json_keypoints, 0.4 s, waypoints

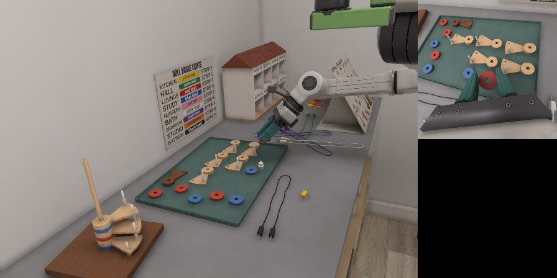R 723 -241 108, 63 30 -72, 44 -90 0, 40. Base. Camera 351 672 509, 51 -77 -38, -85 -51 -10
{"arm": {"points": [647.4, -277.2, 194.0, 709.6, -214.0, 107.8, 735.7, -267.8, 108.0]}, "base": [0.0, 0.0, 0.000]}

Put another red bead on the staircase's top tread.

{"arm": {"points": [685.8, -158.4, 265.2, 749.3, -98.7, 178.9, 771.9, -144.0, 179.1]}, "base": [0.2, -0.2, 0.000]}
